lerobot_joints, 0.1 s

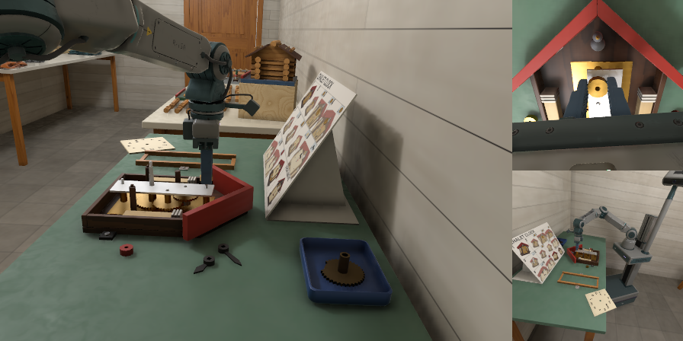R joints 37 65 71 85 -62 75 -119, 644 17 903, 0 1 -100, -36 -93 -1, 24. Torso joints 496. Base. Camera 414 -680 1186, 41 84 -35, 91 -42 5
{"j1.pos": 36.9, "j2.pos": 64.6, "j3.pos": 71.2, "j4.pos": 85.1, "j5.pos": -61.9, "j6.pos": 74.9, "j7.pos": -118.8, "grip.pos": 22, "t1.pos": 495.7, "forward.pos": 0.0, "left.pos": 0.0, "turn_left.pos": 0.0}

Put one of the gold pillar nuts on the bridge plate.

{"j1.pos": 36.8, "j2.pos": 65.2, "j3.pos": 70.5, "j4.pos": 85.5, "j5.pos": -62.5, "j6.pos": 73.9, "j7.pos": -118.5, "grip.pos": 0, "t1.pos": 495.8, "forward.pos": 0.0, "left.pos": 0.0, "turn_left.pos": 0.0}
